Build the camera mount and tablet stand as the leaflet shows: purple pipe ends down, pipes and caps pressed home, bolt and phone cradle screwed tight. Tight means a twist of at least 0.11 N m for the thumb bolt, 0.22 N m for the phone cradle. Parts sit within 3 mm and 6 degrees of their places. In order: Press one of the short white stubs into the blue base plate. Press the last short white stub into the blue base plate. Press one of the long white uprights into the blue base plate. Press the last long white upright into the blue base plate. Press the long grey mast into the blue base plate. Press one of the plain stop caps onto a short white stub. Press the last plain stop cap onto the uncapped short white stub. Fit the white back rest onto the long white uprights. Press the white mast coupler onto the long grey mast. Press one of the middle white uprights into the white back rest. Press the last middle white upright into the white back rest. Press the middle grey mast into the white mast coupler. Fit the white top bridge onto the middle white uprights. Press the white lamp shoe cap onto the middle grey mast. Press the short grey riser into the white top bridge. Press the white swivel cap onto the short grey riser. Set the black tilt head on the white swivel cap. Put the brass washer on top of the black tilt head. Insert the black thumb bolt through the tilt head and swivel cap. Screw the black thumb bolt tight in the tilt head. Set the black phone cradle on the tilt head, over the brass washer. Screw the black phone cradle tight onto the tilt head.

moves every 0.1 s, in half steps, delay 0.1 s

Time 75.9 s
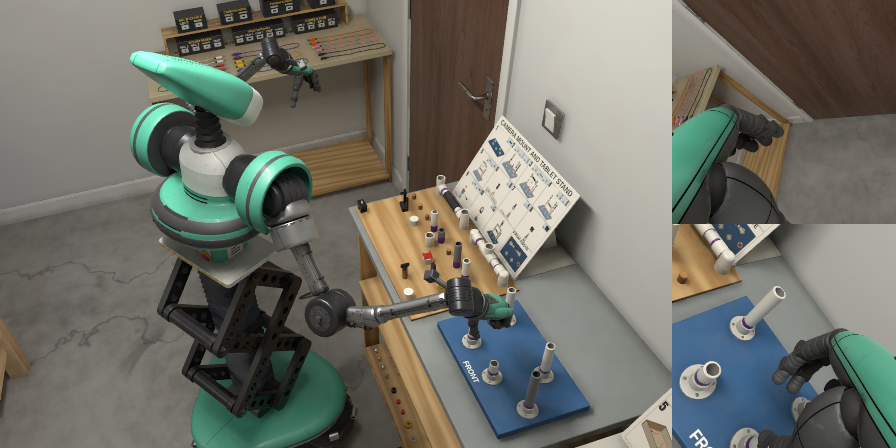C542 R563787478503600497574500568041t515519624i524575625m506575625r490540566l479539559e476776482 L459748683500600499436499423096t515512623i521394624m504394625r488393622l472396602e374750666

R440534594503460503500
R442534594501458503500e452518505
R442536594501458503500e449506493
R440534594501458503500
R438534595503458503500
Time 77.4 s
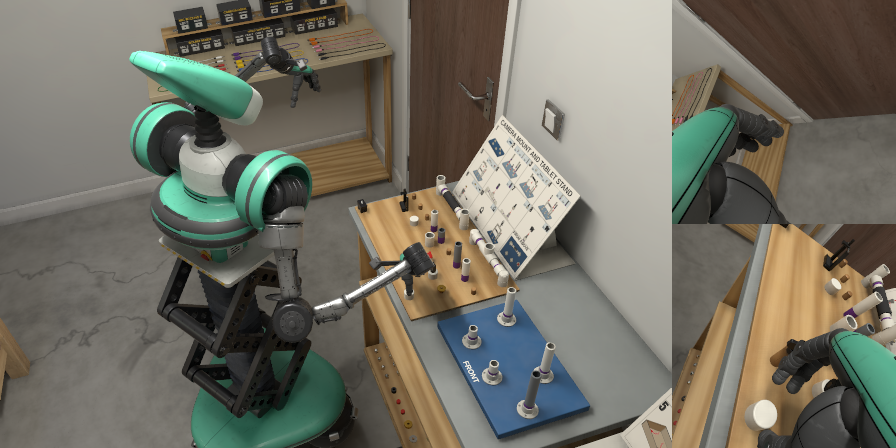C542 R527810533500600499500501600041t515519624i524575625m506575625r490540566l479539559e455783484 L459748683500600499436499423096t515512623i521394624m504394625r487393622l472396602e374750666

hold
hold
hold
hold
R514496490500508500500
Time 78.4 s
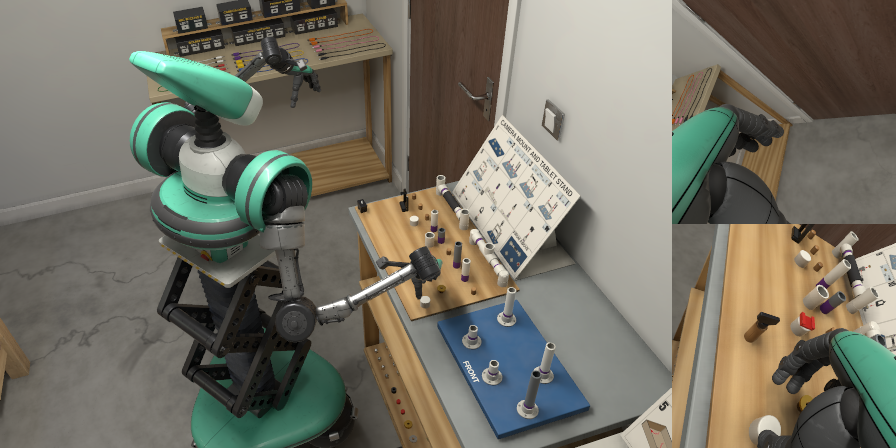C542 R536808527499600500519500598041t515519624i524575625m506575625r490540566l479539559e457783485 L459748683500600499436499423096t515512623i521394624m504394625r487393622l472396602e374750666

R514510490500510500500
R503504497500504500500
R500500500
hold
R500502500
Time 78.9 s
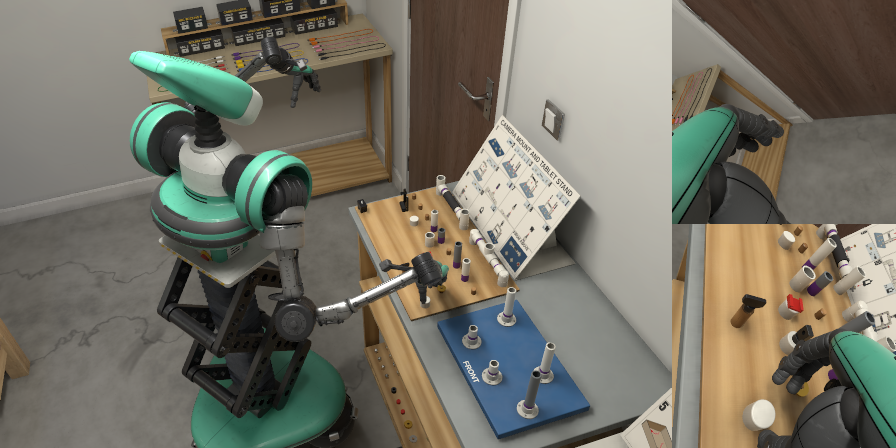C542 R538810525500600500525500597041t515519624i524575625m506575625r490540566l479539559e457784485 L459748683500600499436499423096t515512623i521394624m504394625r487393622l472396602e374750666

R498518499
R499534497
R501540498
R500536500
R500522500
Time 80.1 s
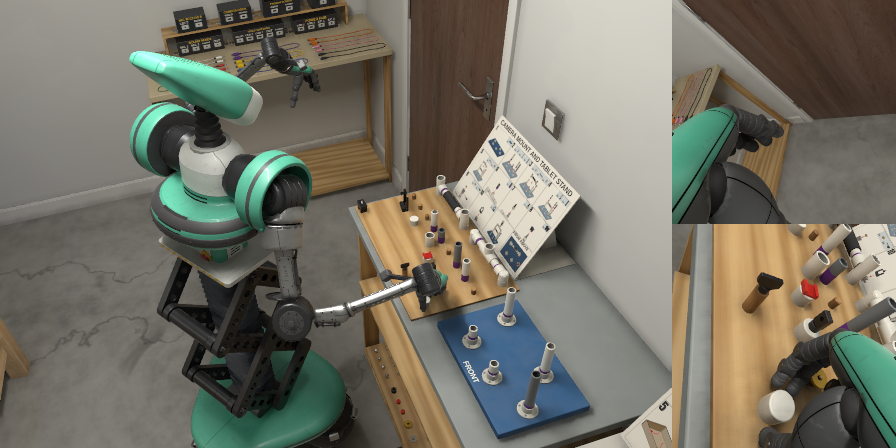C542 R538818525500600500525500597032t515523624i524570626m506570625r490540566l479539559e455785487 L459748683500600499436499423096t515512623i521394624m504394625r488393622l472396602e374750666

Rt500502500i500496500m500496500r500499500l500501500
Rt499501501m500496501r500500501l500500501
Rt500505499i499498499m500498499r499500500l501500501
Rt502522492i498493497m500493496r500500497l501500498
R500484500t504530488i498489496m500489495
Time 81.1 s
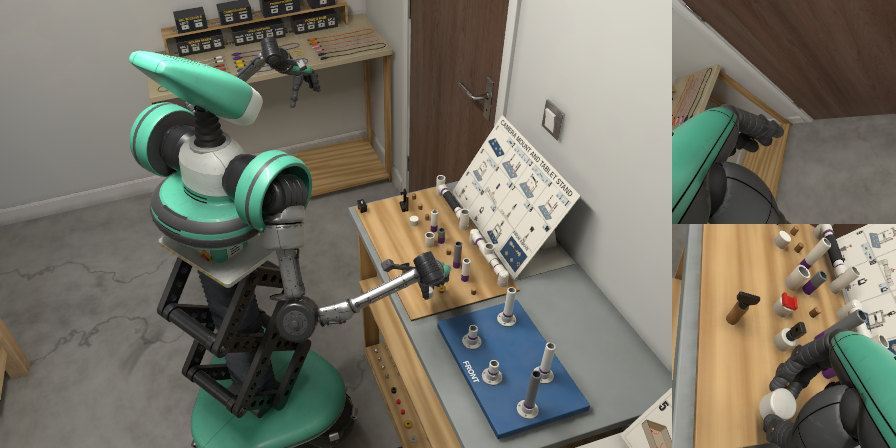C542 R540806522500600500525500597019t516532623i524565625m506567624r490540561l479539555e459782484 L459748684500600499436499423096t515512623i521394624m504394625r487393622l472396602e374750666

R560458417t502520493i498488497m499489496l500501498
R563462414503500499500t502518494i498490497m499491497r500501497l500501498
R565466415503500499500t502516495i499491498l500501498
R566472413503500499500t502515495i499492497m500492497
R556492424t502514496i499492498m500493498r500501499l500501499
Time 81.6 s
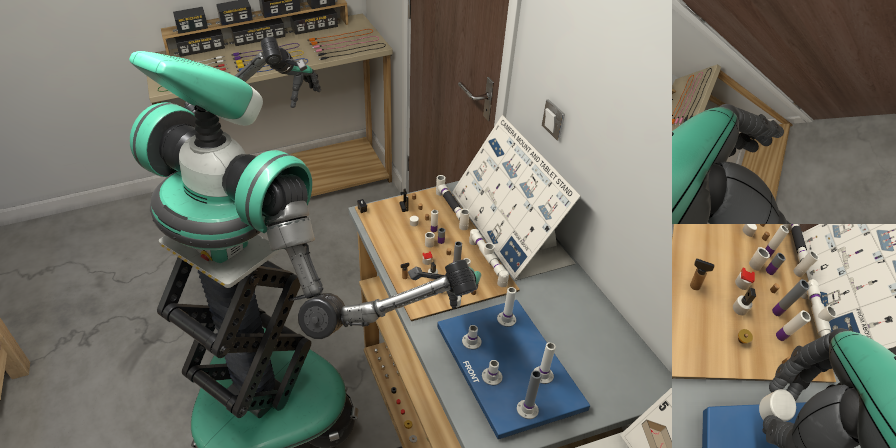C542 R557793499500600503525497597019t516531623i524565625m505566625r490540557l478541552e478771478 L459748683500600499436500423096t515512623i521394624m504394625r487393622l472396602e374750666

R537522447t501513496i499493498
R521534471t501514496r499502499
hold
hold
hold
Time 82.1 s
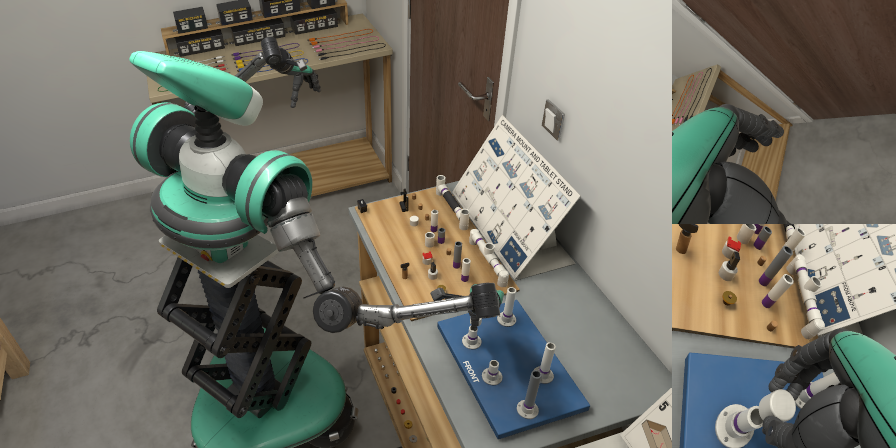C542 R564796489500600504525497597020t516531624i524565625m505566625r490542556l478542551e483768477 L459748683500600499436499423096t515512623i521394624m504394625r488393622l472396602e374750666

hold
R497510497496500505500
R496518494495500509500
R495516496
R498512499t502513496m501494497
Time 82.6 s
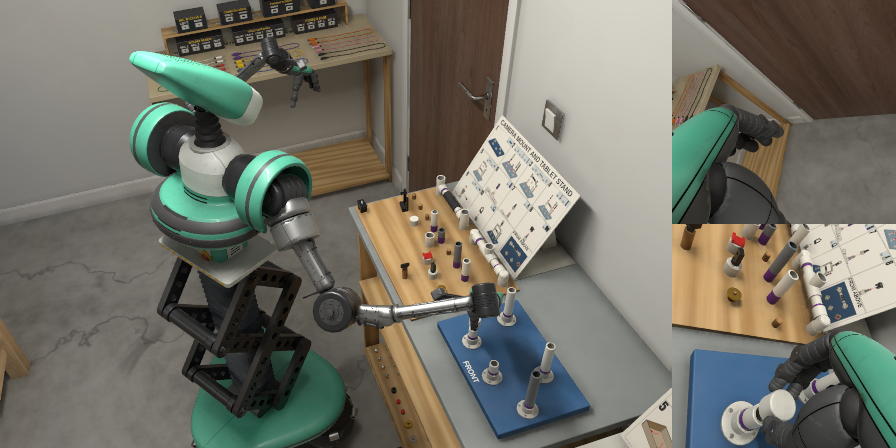C542 R564798489497600501525500597020t516531624i524565625m505566625r490542556l478542551e483767477 L459748683500600499436500423096t515512623i521394624m504394625r487393622l472396602e374750666

R500508500
R500508500
R500508500
R500510500499500502500t501516495i498492498m499492498
R500512500
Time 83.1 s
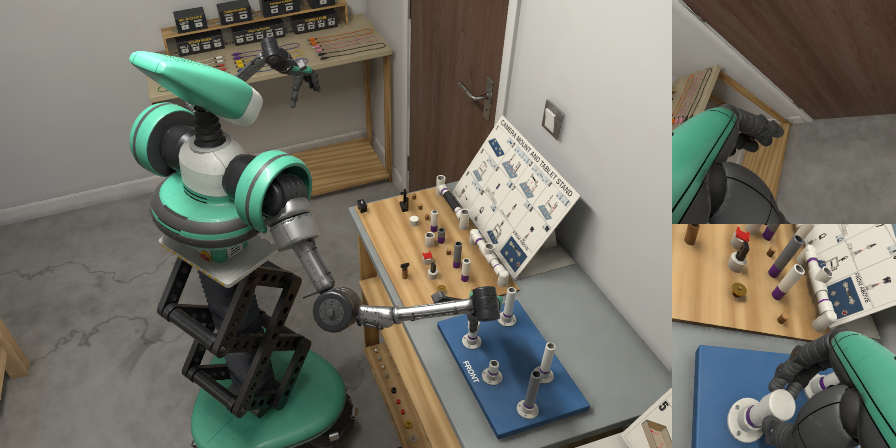C542 R563801489497600501525500597020t516531624i524565625m507566625r490542556l478542551e483768477 L459748683500600499436499423096t515512623i521394624m504394625r487393622l472396602e374750666

R498514499m500492497
R498516499
R500516500
R500510500t502515496m500493498
hold
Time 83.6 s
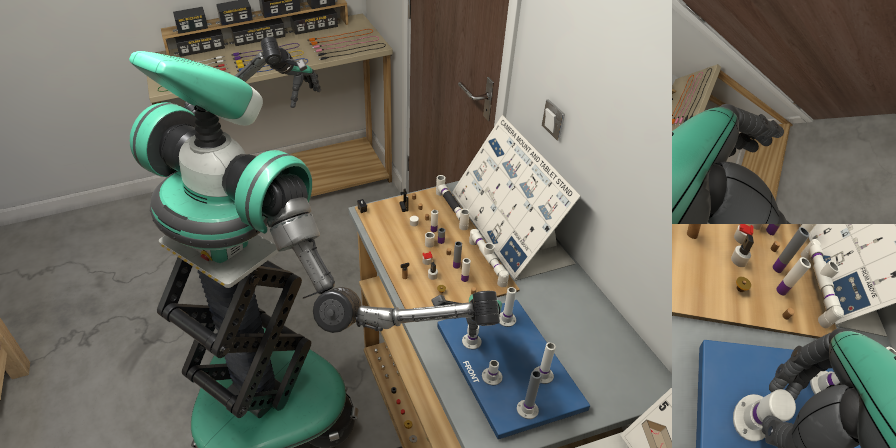C542 R563805489496600500525501597020t516531624i523565625m506566625r490542556l478542551e482768478 L459748683500600499436499423096t515512623i521394624m504394625r487393622l472396602e374750666

hold
Rt501507498i500496499m500497499
Rt500500499i500499500m500500499
Rt500499500i500501500m500501500
Rt500499500i499502500m500502500
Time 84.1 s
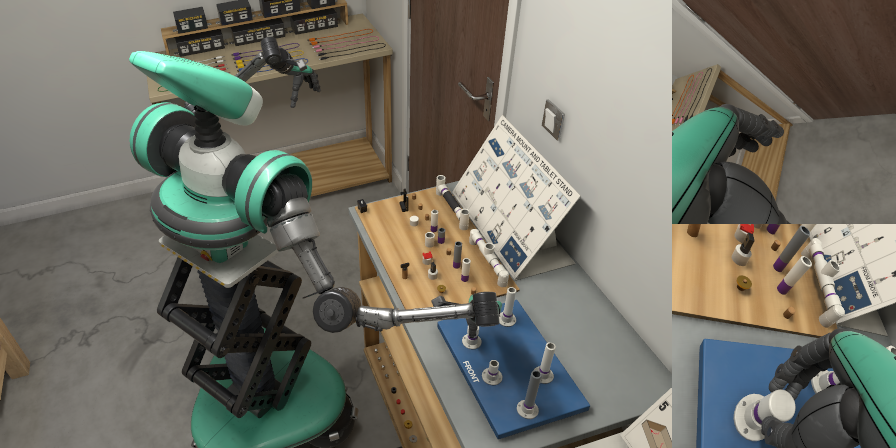C542 R563805489496600500525501597021t516530624i524565625m506566625r490542556l478542551e482769478 L459748683500600499436499423096t515512623i521394624m504394625r487393622l472396602e374750666

Rt500499500i500503500m500502500
Rt500498500i500503500m500503500
Rt500491500i500508500m500508500r500500503l500499501
Rm500506500r500499504l501498505
Rt499493500r501497504l500499504
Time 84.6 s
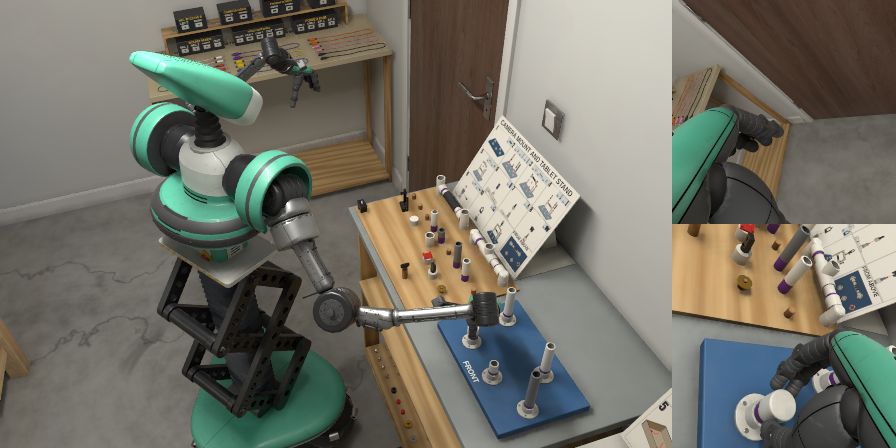C542 R563805489496600500525501597030t516525624i524570626m506571625r490542557l478541551e482769478 L459748683500600499436499423096t515512623i521394624m504394625r488393622l472396602e374750666

Rr500499505l500499503
Rl500500502
Rr500500504
R493502502501500498500r500500502l501500502
R478506503498500493500r500500502
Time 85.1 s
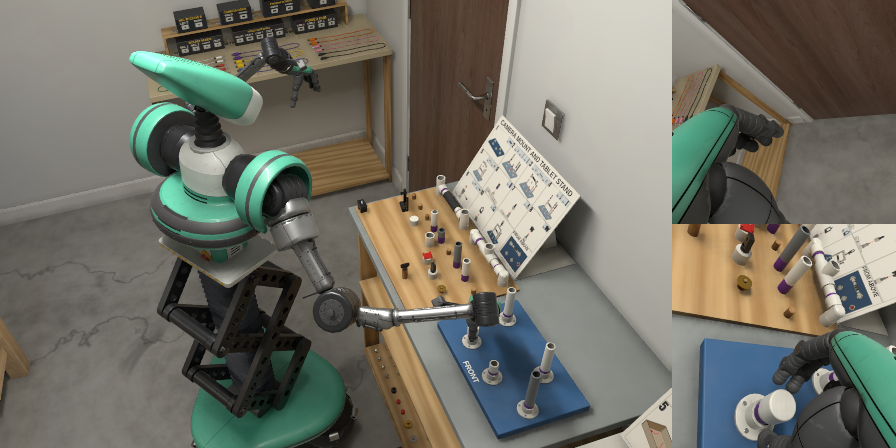C542 R563805489496600500525501597041t515519624i523575625m506575625r490541564l478540557e482769478 L459748683500600499436499423096t515512623i521394624m504394625r487393622l472396602e374750666

R468512500499500491500l500500502
R465516497r500500501l500500502
R472520495
R485522495
R494524498
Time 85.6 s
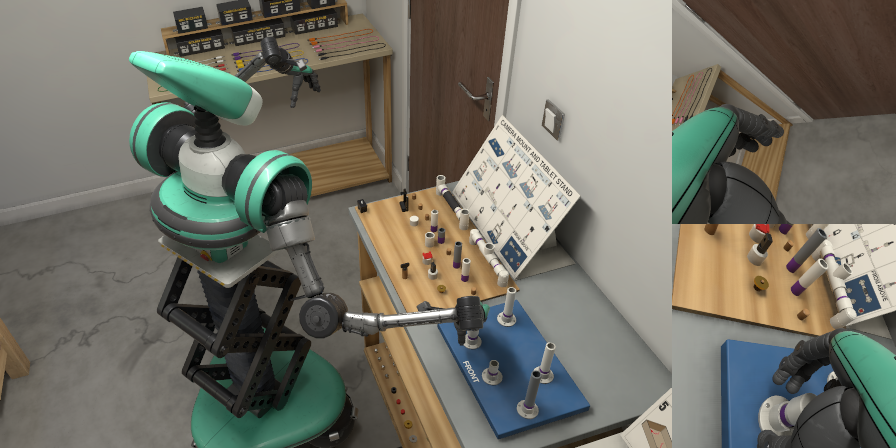C542 R557808488500600500525500597042t515519624i523575625m506575625r490540566l478539559e474773478 L459748683500600499436500423096t515512623i521394624m504394625r487393622l472396602e374750666

R500524500
R500524500
R499530497r500500501
R499532497
hold
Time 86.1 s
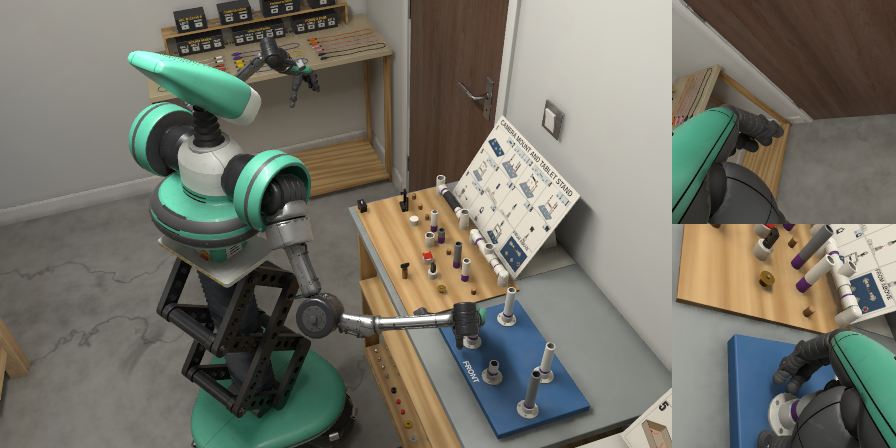C542 R556812488503600501525498597042t515519624i523575625m506575625r490540565l478540559e473774479 L458748684500600499436500423096t515512623i521394624m504394625r487393622l472396602e374750666

hold
R499498497497500508500
R498464499r500501502
R501424509499500502500
R497400520r499500500
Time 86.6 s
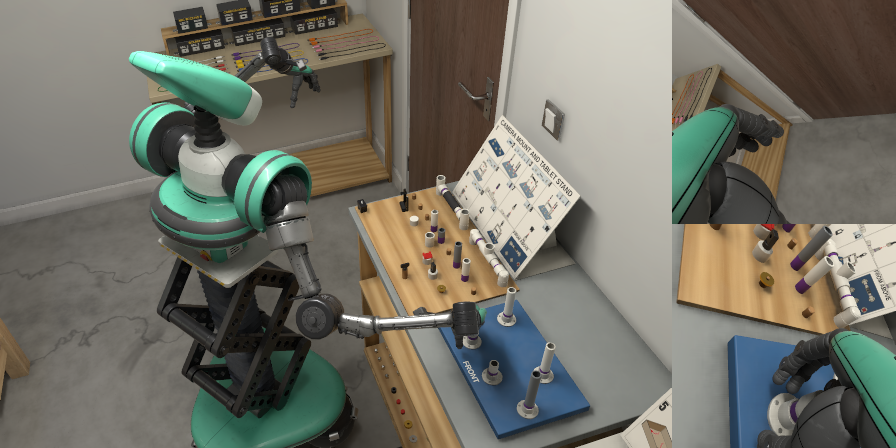C542 R556809488502600501525499597042t515519624i523575625m506575625r490540566l478540560e472774478 L459749683500600499436499423096t515512623i521394624m504394625r487393622l472396602e374750666

R489414549501500498500r500500499
R487440580500502500500
R486472601
R486492607500504500500
R486502609502504501500
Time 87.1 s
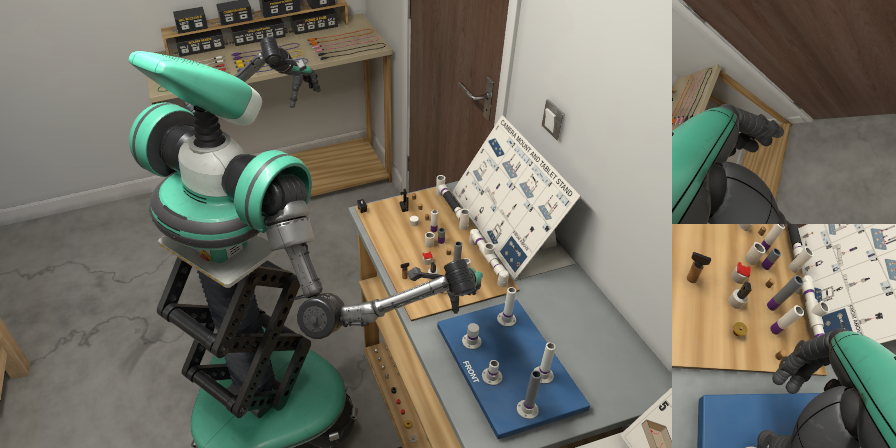C542 R554791503503600500526499596042t515519624i523575625m506575625r490541566l478540560e473774479 L459748683500600499436500423096t515512623i521394624m504394625r488393622l472396602e374750666

R483502611501504503500
R485500611
R485500611502504501500
R485500611
R485500611502504501500
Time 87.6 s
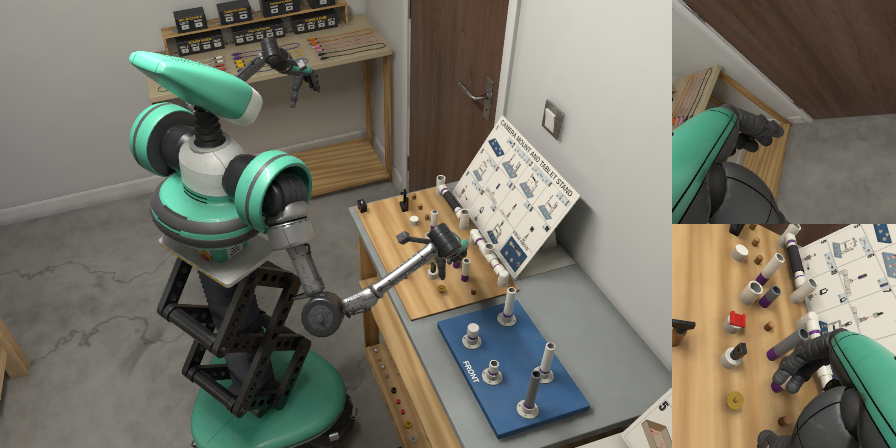C542 R550792531502600500530500595042t515519624i523575625m506575625r490541566l478540560e474778484 L459748683500600499436500423096t515512623i521394624m504394625r487393622l472396602e374750666

R485500611
R485500611502504501500
R486500609
R486500609502504501500
R485502611e540506543
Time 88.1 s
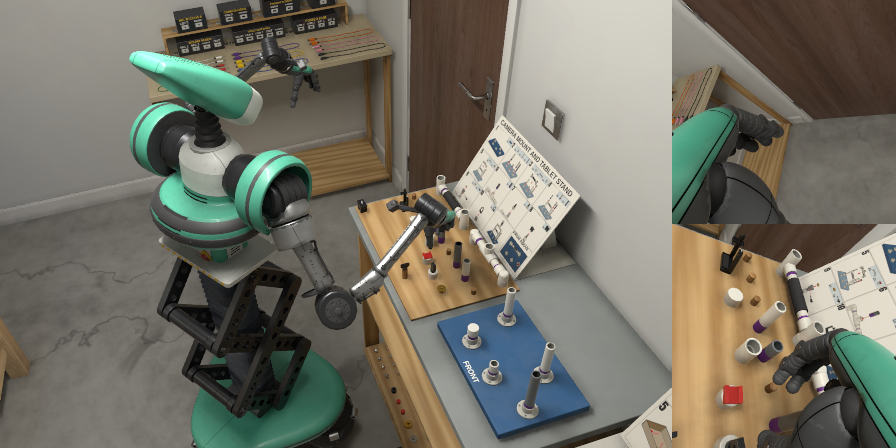C542 R546792563501600500533500594042t515519624i523575625m506575625r490541566l478540560e484779492 L459748683500600499436500423096t515512623i521394624m504394625r487393622l472396602e374750666

R485502611500504500500e541506552
R485500611
R486500609502504501500
R486508607502504501500
R488518604502504501500
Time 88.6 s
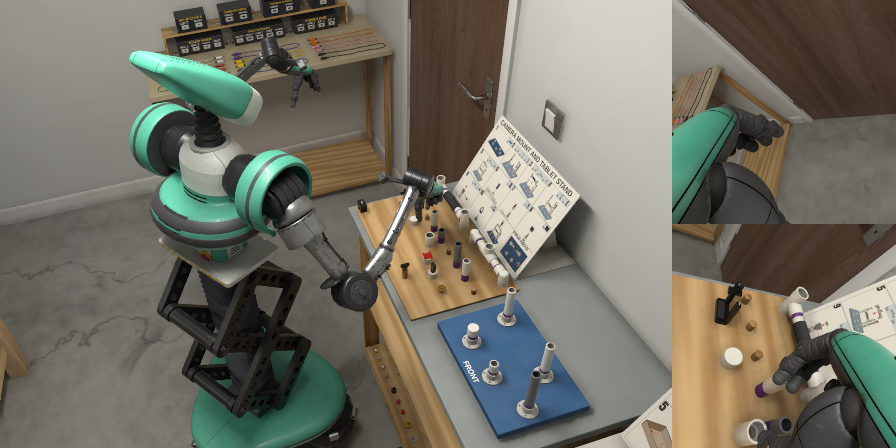C542 R542792589500600499536501593042t515519624i523575625m506575625r490541566l478540560e493780503 L459748683500600499436500423096t515512623i521394624m504394625r487393622l472396602e374750666

R490548585
R492574559
R496582530
R501570509
R501544498
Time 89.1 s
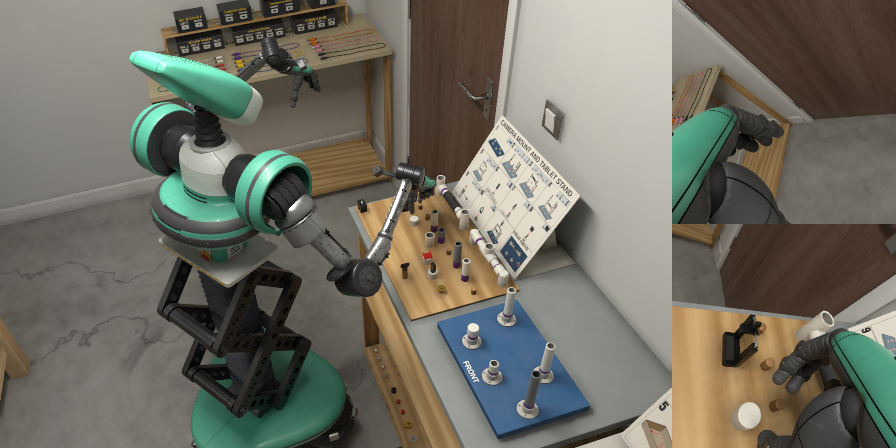C542 R539807608500600499537501593042t515519624i523575625m506575625r490541566l478540560e493784514 L459748684500600499436499423096t515512623i521394624m504394625r488393622l472396602e374750666

hold
hold
R500500500500502500500
hold
hold
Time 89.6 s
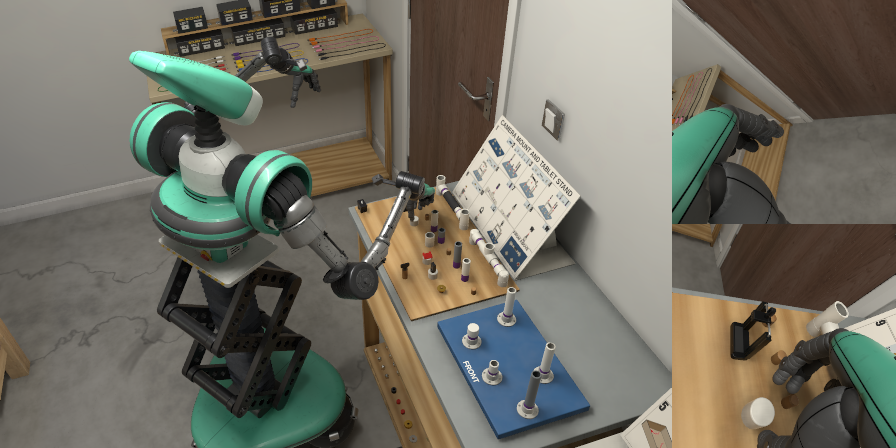C542 R539811608500600500537500593042t515519624i523575625m506575625r490541566l478540560e492784514 L459748683500600499436499423096t515512623i521394624m504394625r487393622l472396602e374750666

R498516499
R496532501
R496540501
R497534501
R500520500
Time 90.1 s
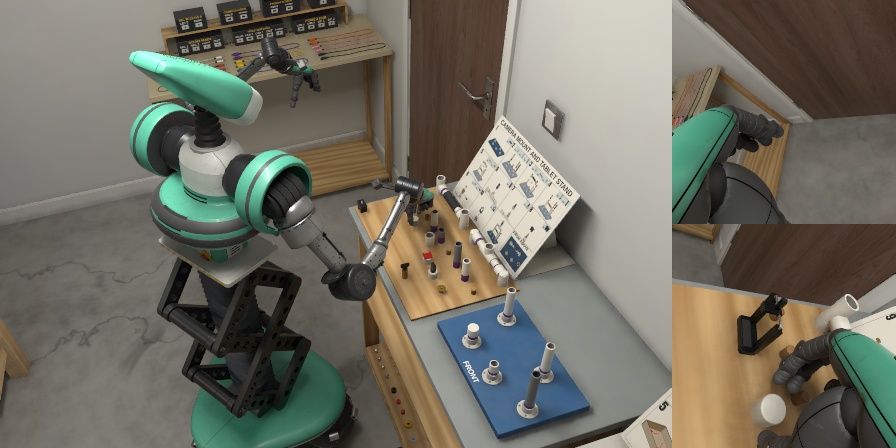C542 R539817608500600500538500593042t515519624i523575625m506575625r490541566l478540560e490785513 L459748683500600499436499423096t515512623i521394624m504394625r487393622l472396602e374750666

hold
hold
hold
Rt500505501i500494500m500495501
Rt500510501i500489500m500490501
Rt500504500i500497500m500498500
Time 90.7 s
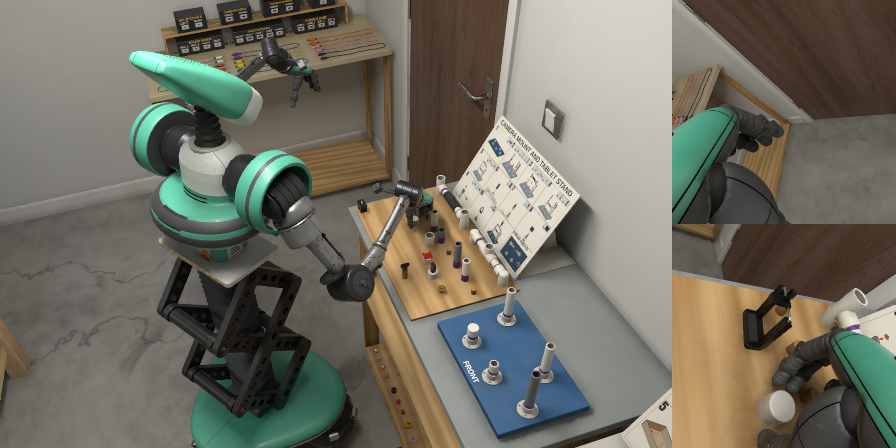C542 R539819608500600500538500593037t515521624i523572626m506572625r490541566l478540560e489785513 L459748683500600499436499423096t515512623i521394624m504394625r487393622l472396602e374750666

Rt501518496i499491498m500492497r500500498l501500498
Rt500504500i500497500m500496500r500499500l501499500
Rt501509498i500494499m500494499r500500499l501500500
Rt502521493i499489497m499489496r500500498l500500498
R498500499t504532486i498485494m499485493r500500497
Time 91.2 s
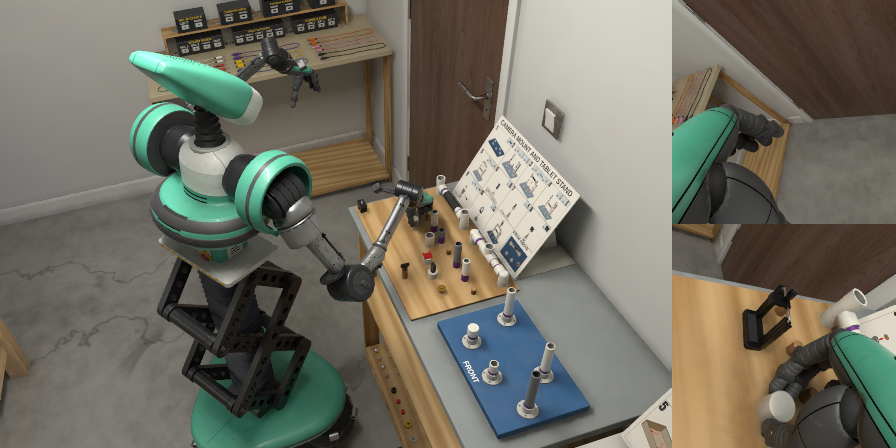C542 R539818608500600500538500593021t515529624i524565625m507566625r490540565l479539559e489785513 L459748683500600499436499423096t515512623i521394624m504394625r487393622l472396602e374750666

R498482499t503526490i498488496m499488495r500500497
R500450500t502524491i498487496m500487495r500500497l501501498e508496507
R501416496t502521493i498488497m500488496r500500497l501501498
R501396492t502519493i499489497m500489496r500500497l501501498
R507400468500502500500t501514496i499492498m500492497r500500497l500500498
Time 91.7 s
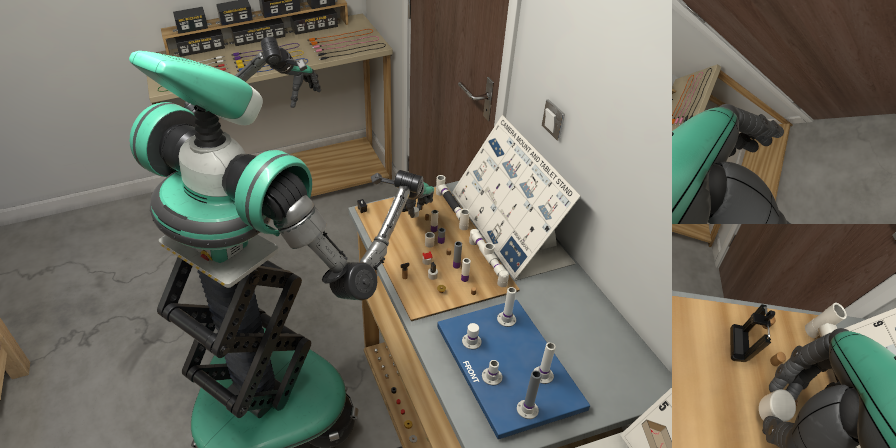C542 R539807607500600500538500593019t515531624i524565625m506566625r490540561l479540555e491784514 L459748683500600499436499423096t515512623i521394624m504394625r487393622l472396602e374750666

R514422435500506500500t501513496l500500498
R520452405500510500500t501511497i498493498m500493498r500501498l500500498
R523478391500512500500t501510497i499494498m500494498l500501498
R523492385500512500500t501509497i499495498m500495498r499501498e459500435
R523496383499512502500t501509498i499495499r499501499
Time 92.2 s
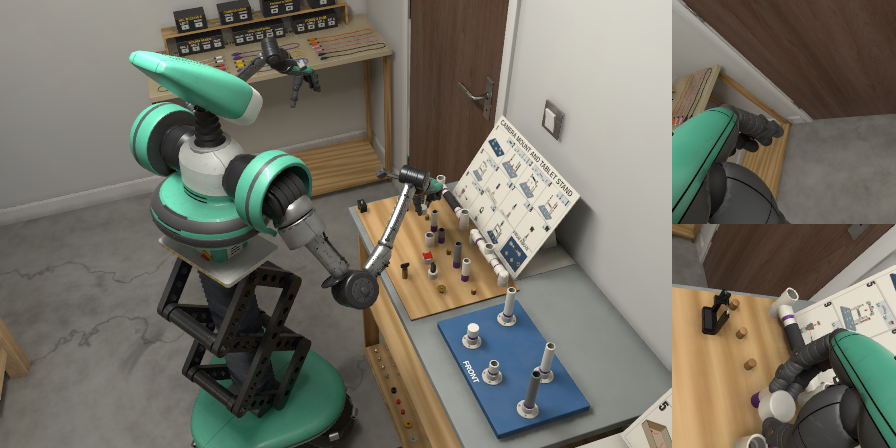C542 R543792587501600501545499590021t515530624i524564625m506566625r491541557l479541552e492780504 L459748683500600499436499423096t515512623i521394624m504394625r487393622l472396602e374750666

R525498384497512501500t501512497m500494498l500501499
R525498384498512499500t502516495i499493498m500492497r500502499
R525498384498512499500i499492498
R524498381500512500500t501515496i499493498
R526498382500512500500t501514496m500493497
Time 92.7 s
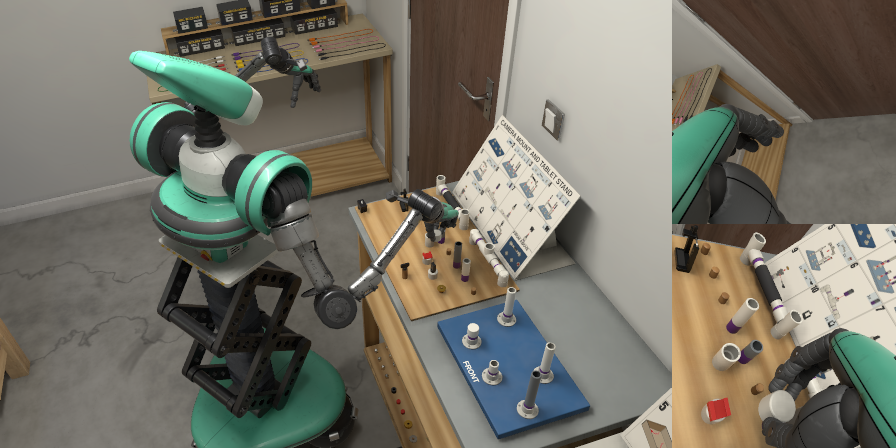C542 R550791555501600502555498584020t515530624i524564625m506566625r490543556l478542551e478781489 L459748683500600499436499423096t515512623i521394624m504394625r487393622l472396602e374750666

R526498382498512499500t501513497m500493498
R525496384497512501500
R525496384499512502500t501512497i499494498
R525496384500512500500t501511497m499494498
R525496384498512499500t501510497i499495499
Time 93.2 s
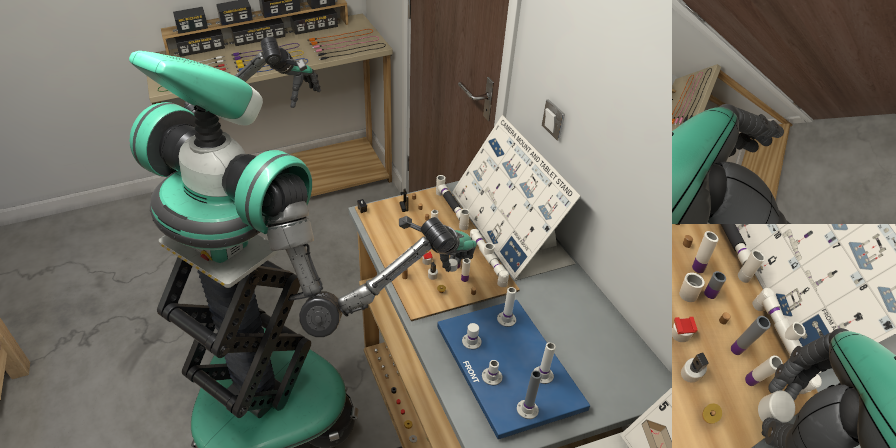C542 R557790525502600502563497577020t515529624i524564625m506566625r490543556l478542551e471779484 L459748683500600499436499423096t515512623i521394624m504394625r488393622l472396602e374750666

R524496386498512499500t501509497i499496499m500495498
R524496386500512500500
R524496386500512500500
R525496384498512499500t501513497i499494499m500494498
R524494386498512499500t502515496i499493498m500493497
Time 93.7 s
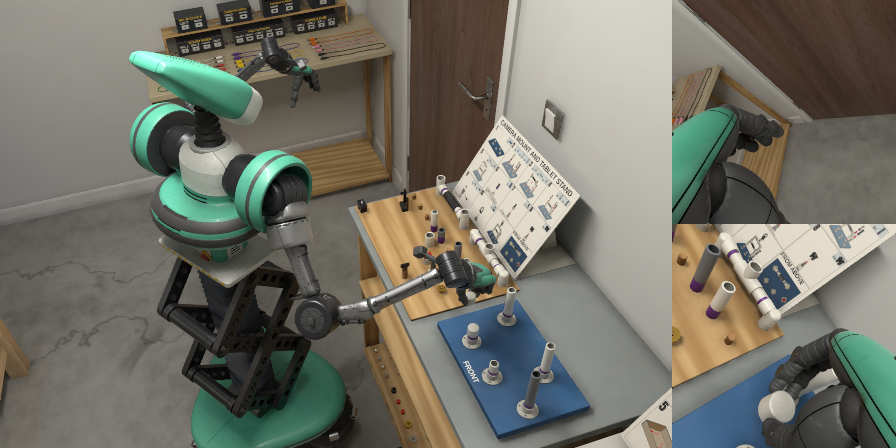C542 R563789495502600502571497570021t515529624i524564625m507566625r490543556l478542551e472775479 L459748683500600499436499423096t515512623i521394624m504394625r488393622l472396602e374750666

R524494386498512499500t502516496
R524498386498512499500t502514496
R524506386498512499500t501513497i499494498
R520522405501510498500t501512497m499494498
R514540435499508497500
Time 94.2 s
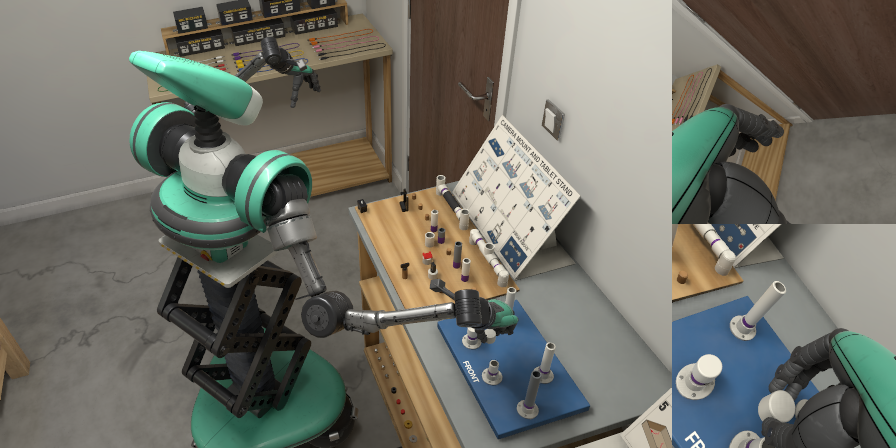C542 R569790469502600502577497563020t515529624i524564625m507565625r490543556l478542551e477769476 L459748683500600499436500423096t515512623i521394624m504394625r487393622l472396602e374750666

R507542467498504499500t501511497i499495499
R504522489
hold
Rm500495498
Rt501510497
